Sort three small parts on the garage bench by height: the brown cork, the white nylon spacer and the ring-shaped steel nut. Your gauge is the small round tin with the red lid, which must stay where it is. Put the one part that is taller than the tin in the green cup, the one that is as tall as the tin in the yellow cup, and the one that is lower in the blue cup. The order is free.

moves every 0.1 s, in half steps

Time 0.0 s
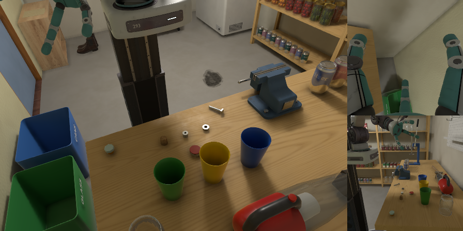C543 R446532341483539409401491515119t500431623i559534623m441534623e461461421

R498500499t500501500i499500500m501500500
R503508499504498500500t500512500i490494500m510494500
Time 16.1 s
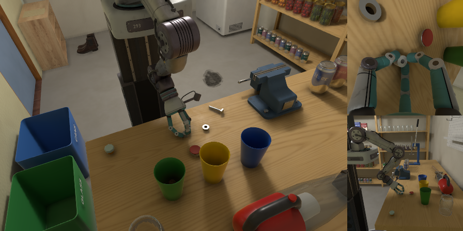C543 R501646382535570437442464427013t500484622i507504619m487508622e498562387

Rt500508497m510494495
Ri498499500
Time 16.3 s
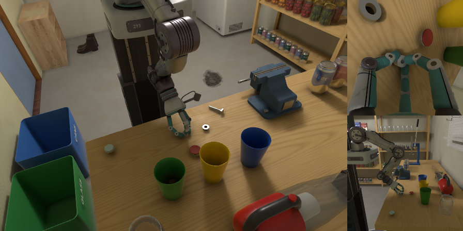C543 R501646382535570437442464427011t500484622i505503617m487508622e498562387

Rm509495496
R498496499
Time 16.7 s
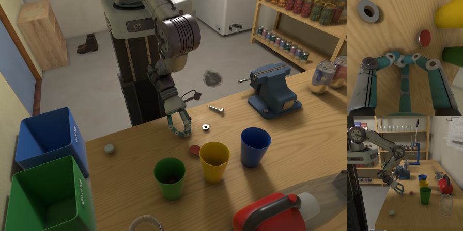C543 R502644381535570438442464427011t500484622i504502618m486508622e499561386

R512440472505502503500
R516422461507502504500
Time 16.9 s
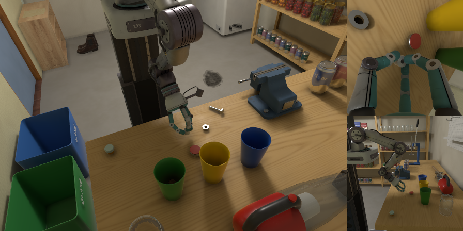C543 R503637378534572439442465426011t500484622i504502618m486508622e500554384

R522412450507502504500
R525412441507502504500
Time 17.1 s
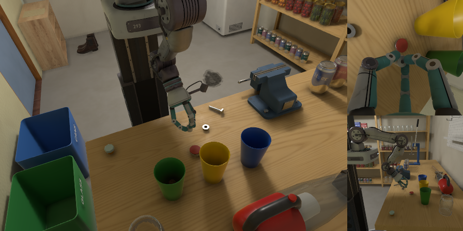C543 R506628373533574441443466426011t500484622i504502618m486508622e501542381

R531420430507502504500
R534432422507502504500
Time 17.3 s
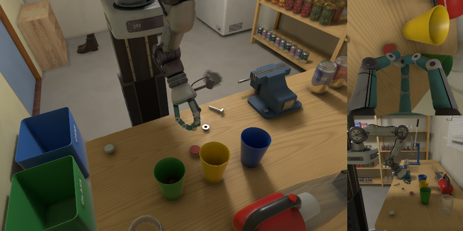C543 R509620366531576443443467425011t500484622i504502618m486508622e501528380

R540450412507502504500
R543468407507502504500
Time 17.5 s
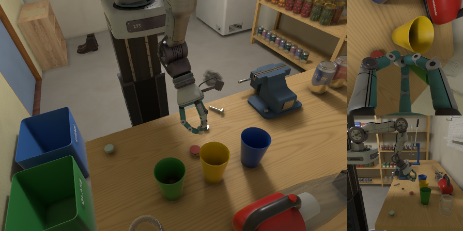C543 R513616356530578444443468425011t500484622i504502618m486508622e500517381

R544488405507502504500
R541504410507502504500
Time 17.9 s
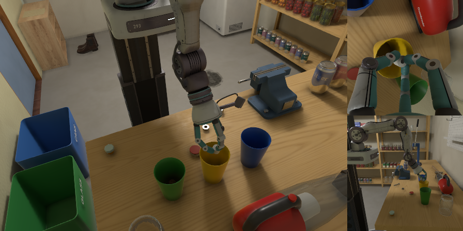C543 R521616341528580447443470424011t500484622i504502618m486508622e499515381

R509508477
hold
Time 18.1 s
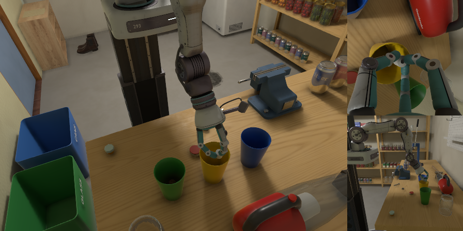C543 R522617338527581448443470423011t500484622i504502618m486508622e499516381

hold
hold
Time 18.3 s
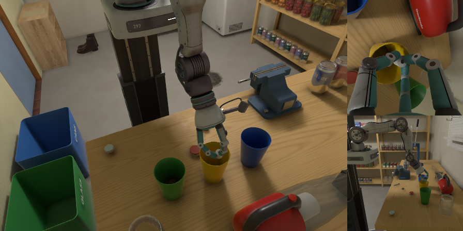C543 R522617338527581448443470424011t500484622i504502618m486508622e499516381

hold
hold
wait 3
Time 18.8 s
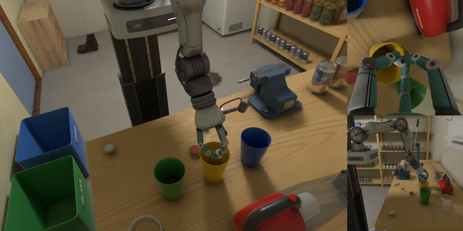C543 R522617338528581448443470424011t500484622i504502618m486508622e499516381

R498514503
R499528502
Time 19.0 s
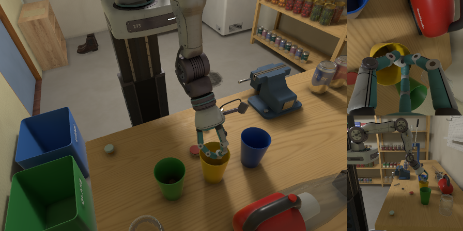C543 R523619338528581448443470423011t500484622i504502618m486508622e500517381

R499524502
hold
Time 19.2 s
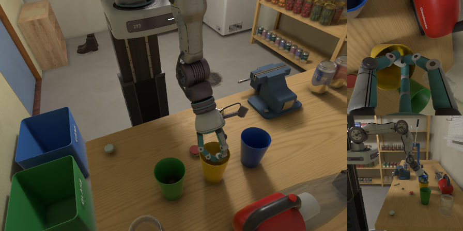C543 R523621338528581448443470423011t500484622i504502618m486508622e500520380

hold
hold
Rm509494496
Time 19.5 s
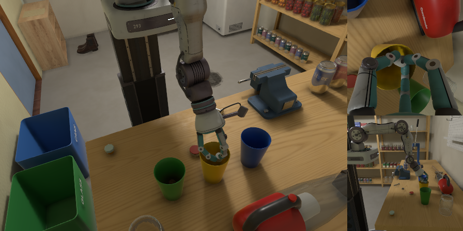C543 R523621338528581448443470423011t500484622i504502618m486508622e500520380

R497500501t500506497m507495497
R497502501t500502499m502498499
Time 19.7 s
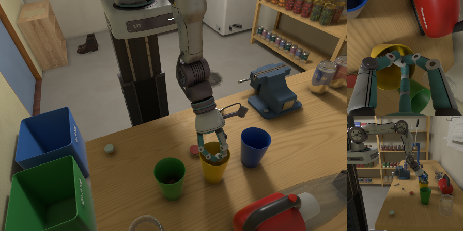C543 R523621338528581448443470423011t500484622i504502618m486508623e500520380

R497504501t500499500i501501500m499500500
Rt500497500i503502500m497502500
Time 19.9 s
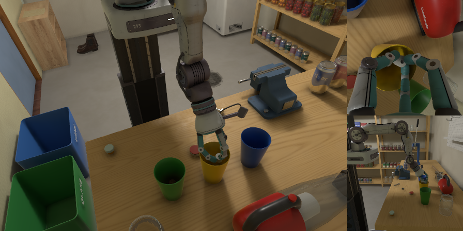C543 R523622338528581448443470423013t500483623i505503618m485509623e500521380

Rt500497500
R497500501
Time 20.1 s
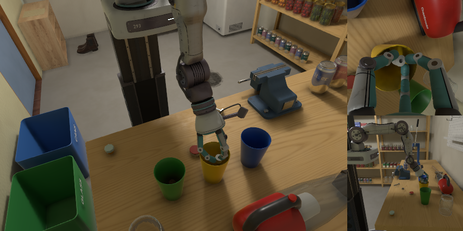C543 R523622338528581448443470423017t500481623i507504618m483510623e500521380

Ri506503502
Rt500499500i508505503
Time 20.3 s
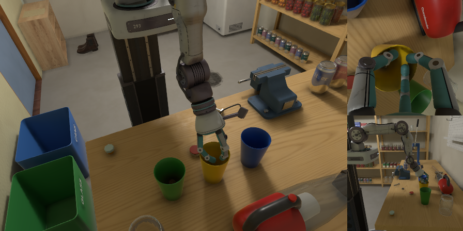C543 R523622338528581448443470423019t500480623i508504618m483510623e500521380

Ri509505504m499501500
hold
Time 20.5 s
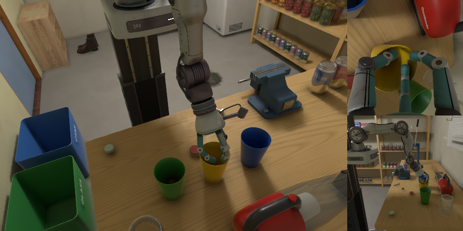C543 R523622338528581448443470423024t500480623i514508621m483510623e500521380

hold
R495480509505500503500t500494501i506503501m495503501
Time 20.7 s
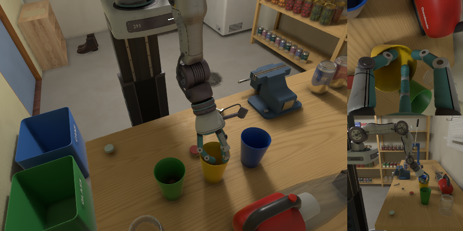C543 R523622338528581448443471423026t500480623i516509622m482510623e500521380

R494464522510498506500i506503501
R491462551516494509500m496502500
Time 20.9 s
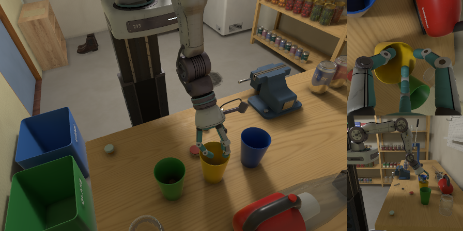C543 R522618341526584452444472422035t500475623i520511623m479512623e500517381

R492478577519492511500i503502500
R493502591522490513500i502501500
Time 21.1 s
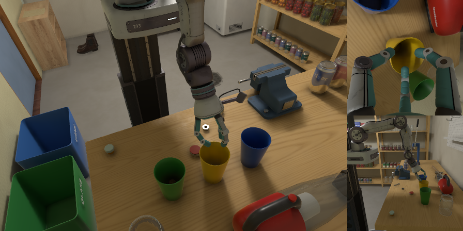C543 R522616350524588459448476418037t500474623i521512623m478513623e501512383

R493528595524488514500
R492544593523486516500
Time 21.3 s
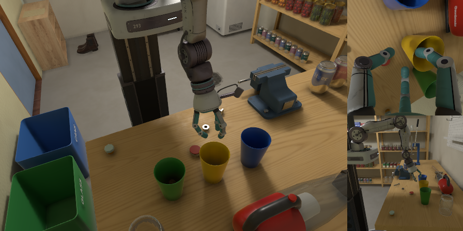C543 R521620359521592467453480414038t500474623i522513623m478513623e503511385

R494552589523486516500
R494556587523486516500
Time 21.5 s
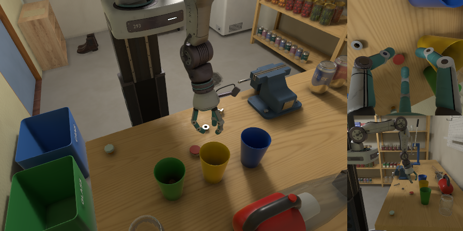C543 R521624366518595474457484411038t500474623i522513623m478513623e507514386

R495558585523486516500
R494558582520484517500
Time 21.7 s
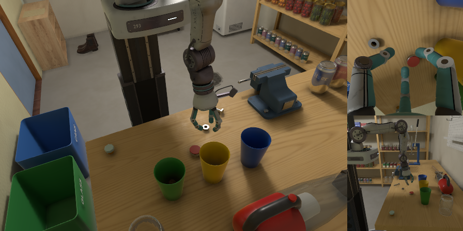C543 R520632377513598484464490407038t500474623i522513623m478513623e510518387

R494556578519484516500
R495546564515486514500
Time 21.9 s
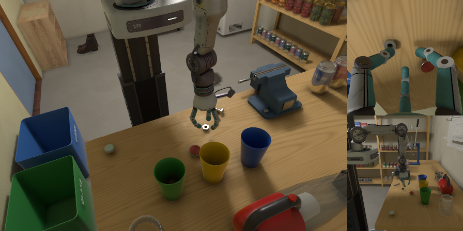C543 R520637383509599489468493405038t500474623i522513623m478513623e514524389

R496532546511490509500
R498516524506494506500
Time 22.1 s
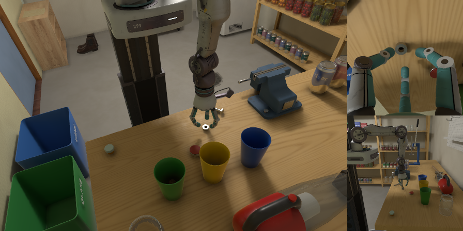C543 R519641389505600494473496404038t500474623i522513623m478513623e516527391

hold
hold
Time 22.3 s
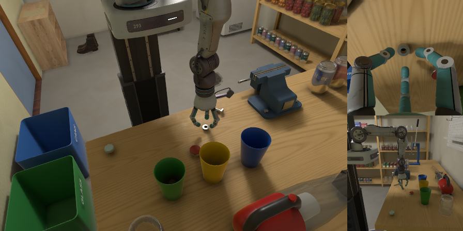C543 R519641389505600495474496404038t500474623i522513623m478513623e517528392

hold
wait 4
R499512502
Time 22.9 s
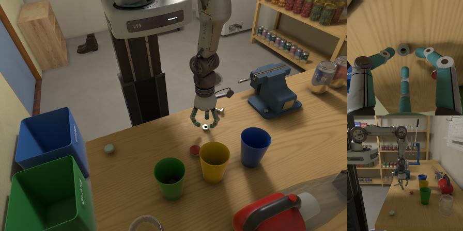C543 R519641389505600495473496404038t500474623i522513623m478513623e517528392

R500526504
R500532504
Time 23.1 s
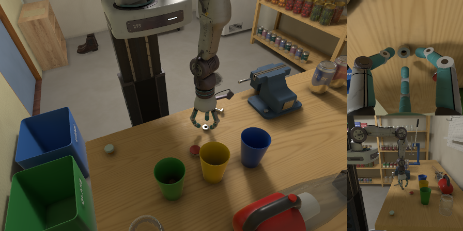C543 R520644390505600495473497404038t500474623i522513623m478513623e517530392

R498528503
R497516501
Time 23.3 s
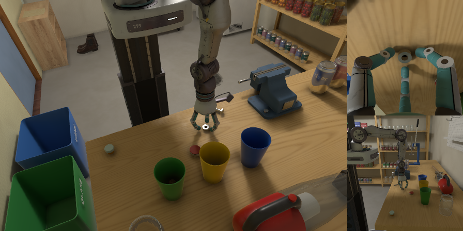C543 R520647390505600495473497404038t500474623i522513623m478513623e517533392

R497506501
hold
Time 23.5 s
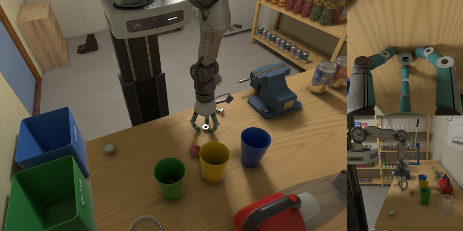C543 R520648390505600495473497404038t500474623i522513623m478513623e517534392

hold
Rt500512500i490494500m510494500
R500498500
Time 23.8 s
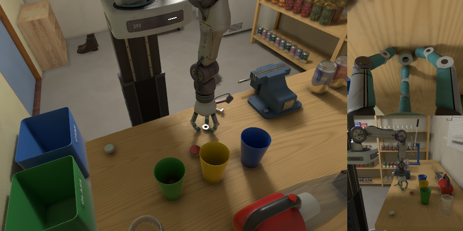C543 R520647390505600495473497404035t500476624i521512623m479512623e517534392

Rt500511500i490494500m510494500
R498500499t500504498i495497498m505497498
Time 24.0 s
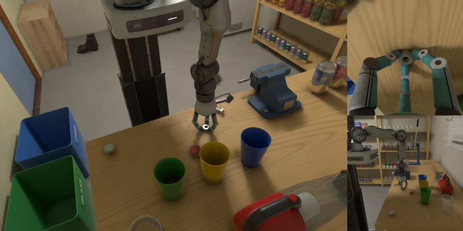C543 R520647390505600495473497404020t500484624i515509624m485509624e517534392

Rt500507496i491495495m509495495
Rt500509495i488493493m512493493
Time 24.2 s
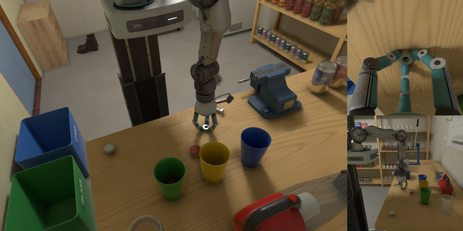C543 R520648390505600495473497404019t500484623i514508623m486508623e517534392

Rm511494494
hold
hold
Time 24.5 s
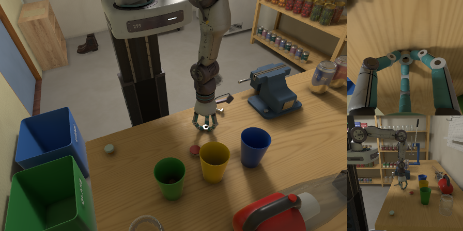C543 R520648390505600495473497404018t500485622i514508623m486508623e517534392

R500482496498498499500
R506462490498500496500
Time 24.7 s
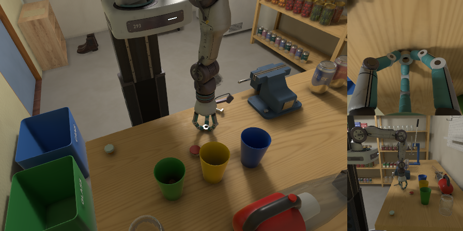C543 R520647390505600495474496404018t500485622i514508623m486508622e517533392

R517438480496500495500
R524422470494502494500
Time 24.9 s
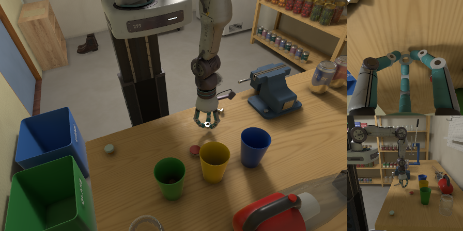C543 R521643388506600494474496404018t500485622i514508623m486508622e517527392

R531412463492500493500
R536412454492502490500
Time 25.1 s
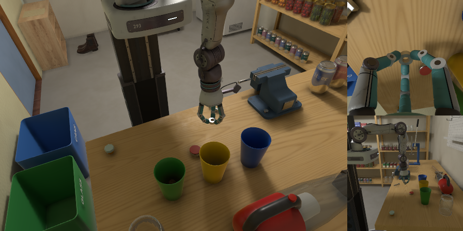C543 R524634385508599492473494404018t500485622i514508623m486508622e516519393

R544420445492502490500
R552432435493502492500
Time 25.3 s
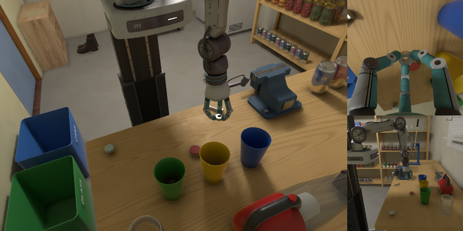C543 R530623379512599488472491404018t500485622i514508623m486508622e515512393

R560450429492500493500
R563468423492500490500
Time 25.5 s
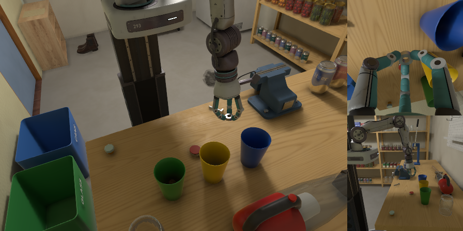C543 R534619373513598486472490405018t500485622i514508623m486508622e514509394

R564488422492502490500
R561504427493502492500
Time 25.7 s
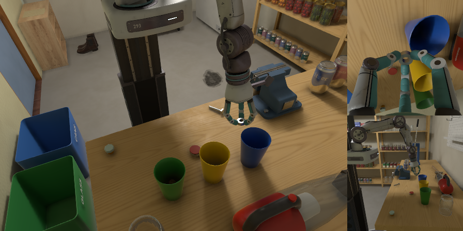C543 R543616363517597482471488405018t500485622i514508623m486508622e514511393

R548512442494500494500
R533514459494500494500
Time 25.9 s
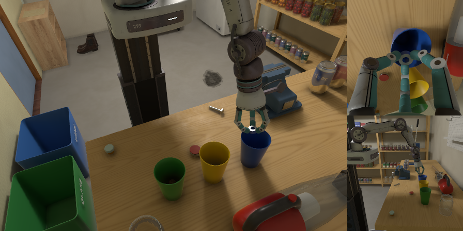C543 R548617358518597481470487405018t500485622i514508623m486508622e515516392

R515508479
hold
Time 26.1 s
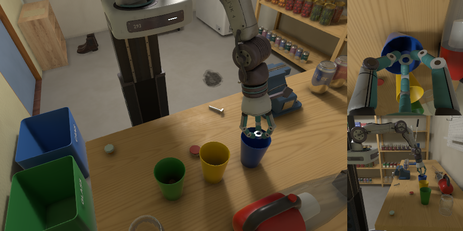C543 R551618354519596479470486406018t500485622i514508623m486508622e515519392

hold
hold
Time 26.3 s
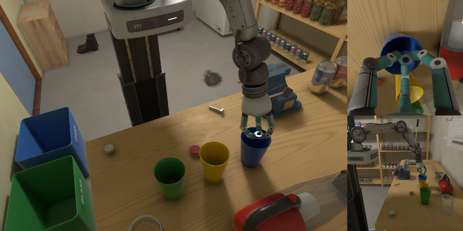C543 R551618354520596479470485406018t500485622i514508623m486508622e515519392

R497500501
hold
